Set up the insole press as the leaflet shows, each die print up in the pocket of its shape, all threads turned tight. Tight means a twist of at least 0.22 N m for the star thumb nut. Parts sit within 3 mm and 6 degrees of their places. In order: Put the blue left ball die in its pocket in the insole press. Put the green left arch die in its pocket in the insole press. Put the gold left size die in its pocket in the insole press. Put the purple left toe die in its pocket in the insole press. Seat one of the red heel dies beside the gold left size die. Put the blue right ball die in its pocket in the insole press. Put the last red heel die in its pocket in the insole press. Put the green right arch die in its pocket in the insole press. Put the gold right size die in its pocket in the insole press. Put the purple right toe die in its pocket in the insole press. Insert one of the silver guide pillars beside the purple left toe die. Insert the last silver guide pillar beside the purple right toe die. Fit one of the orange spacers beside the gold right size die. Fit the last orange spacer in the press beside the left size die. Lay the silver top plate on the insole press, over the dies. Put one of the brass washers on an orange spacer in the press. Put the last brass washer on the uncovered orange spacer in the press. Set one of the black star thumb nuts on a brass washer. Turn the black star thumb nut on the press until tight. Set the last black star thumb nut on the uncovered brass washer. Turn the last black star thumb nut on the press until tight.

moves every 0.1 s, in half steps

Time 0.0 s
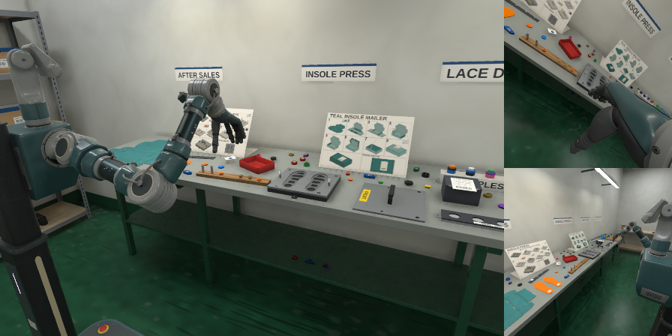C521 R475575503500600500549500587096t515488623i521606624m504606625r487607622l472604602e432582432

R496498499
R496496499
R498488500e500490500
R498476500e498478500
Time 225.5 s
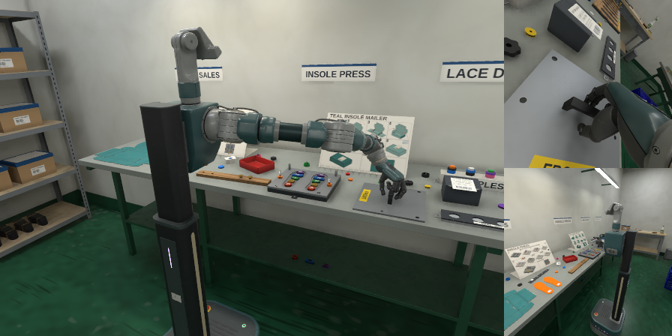C521 R635644537494600499582505443036t515521624i524572625m506572625r490540566l479539559e565568490

Ri500496500m500495500
Rt500504500i500496500m500495500
Rt500503500i500496500m500495500
Rt500503500i500496500m500495500
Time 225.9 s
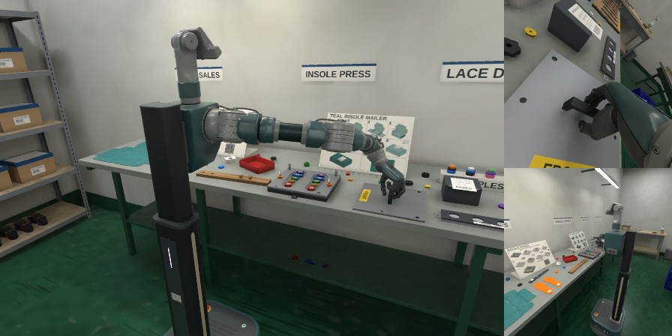C521 R635644537494600499582505443024t515527624i524566625m506565625r490540566l479539559e565568490

Rt500503500i500496500m500495500
Rt500504500i500496500m500495500
Ri500495500m500495500
Rt500504500i500495500m500495500
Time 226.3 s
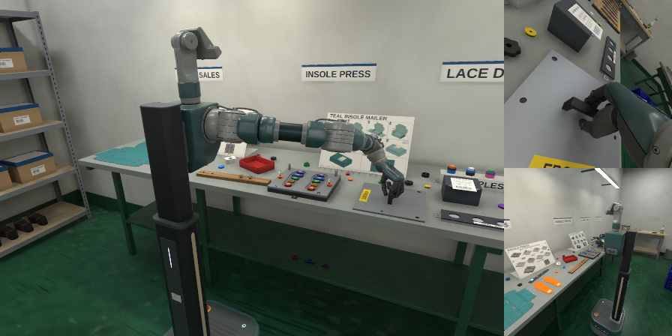C521 R635644537494600499582505443014t515531624i524561625m506558625r490540566l479539559e565568490

Rt500504500i500495500m500495500
Rt500504500i500495500m500495500
Rt500504500i499495500m500495500
R496498499t500504500i499500500
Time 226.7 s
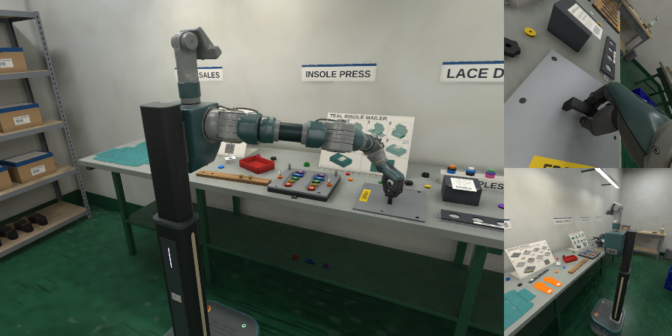C521 R635644537494600499582504443004t515536624i524556626m507553626r490540566l479539559e565568489

Rt500504500m500500499
Rt500504500m500500499
Rt500504500
Rt500501500i500498500
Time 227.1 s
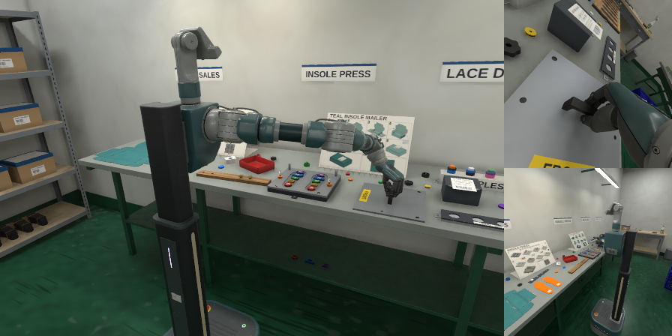C521 R635644537494600499582505443001t515540625i524558626m507553625r490540566l479539559e565568489

Rt500506497i499494498m499495498r500500499l500500499
Rt501513494i498491496m499492496r500500497l500500497
Rt502517493i498490496m499491496l501500497
R496494499r500500497
R496488499i499493498r500500497l501501498
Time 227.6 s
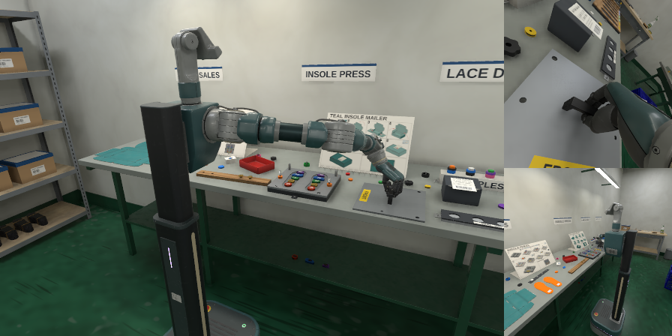C521 R635644537494600499582505443000t515542623i523554624m506551624r490540563l479539557e565568489

R496480499m499493496l501501498
R496472499r500500497l500500498
R496462499l500500498
R496456499r500501497l500500498
